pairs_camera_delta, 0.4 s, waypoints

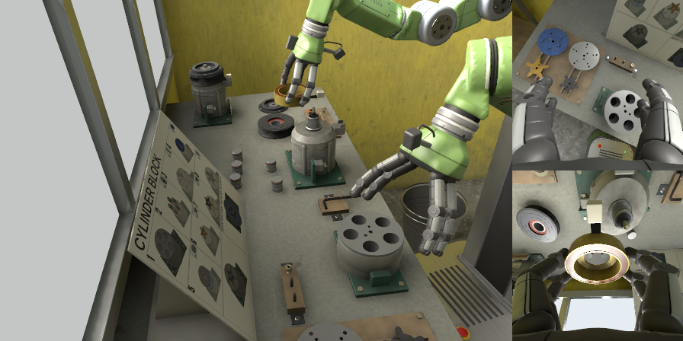R 94 -200 1023, -27 81 53, 8 56 -82, 77, tips 19 -48 147, 18 46 146, -18 46 147, -18 -47 147. L 218 73 630, -43 86 29, -48 -49 72, 126, tips 18 74 147, 18 -74 147, -18 -74 147, -18 74 147. Base. Camera 637, -8 -82 -57

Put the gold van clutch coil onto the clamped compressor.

R: position x=-4 y=+4 z=-2 rotation rx=+0.1 ry=+0.3 rz=+0.0 grip=-15 thumb thumb_x=+0 thumb_y=+16 thumb_z=-1 index index_x=+0 index_y=-28 index_z=-4 middle middle_x=+0 middle_y=-28 middle_z=-4 ring ring_x=+0 ring_y=+31 ring_z=-5 | L: position x=-4 y=+6 z=-1 rotation rx=-0.2 ry=+0.4 rz=-0.5 | base forward=+2 left=+1 turn_left=+0.0
